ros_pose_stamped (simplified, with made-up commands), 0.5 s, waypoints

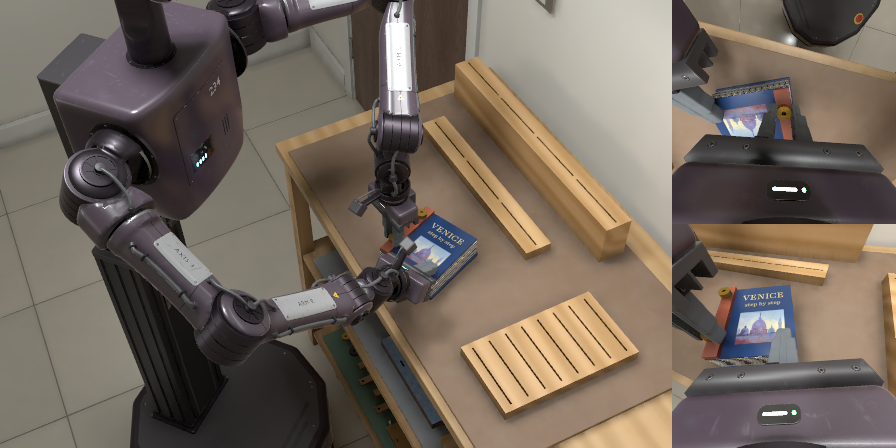R 482 157 75, 25 82 -52, 95 -30 0, 0. L 386 200 87, 0 0 -100, -84 54 0, 20. Base. Camera 874 -925 1498, -32 59 -74, 90 42 -6
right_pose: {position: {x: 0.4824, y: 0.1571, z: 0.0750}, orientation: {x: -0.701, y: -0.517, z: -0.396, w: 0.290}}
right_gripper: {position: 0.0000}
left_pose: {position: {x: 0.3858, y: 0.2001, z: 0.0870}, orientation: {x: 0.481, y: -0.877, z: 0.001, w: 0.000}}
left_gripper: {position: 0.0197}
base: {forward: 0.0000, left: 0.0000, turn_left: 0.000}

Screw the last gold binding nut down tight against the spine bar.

right_pose: {position: {x: 0.4823, y: 0.1557, z: 0.0712}, orientation: {x: -0.703, y: -0.518, z: -0.392, w: 0.288}}
right_gripper: {position: 0.0002}
left_pose: {position: {x: 0.3857, y: 0.2002, z: 0.0863}, orientation: {x: 0.395, y: -0.919, z: 0.002, w: 0.001}}
left_gripper: {position: 0.0347}
base: {forward: 0.0001, left: 0.0001, turn_left: 0.000}
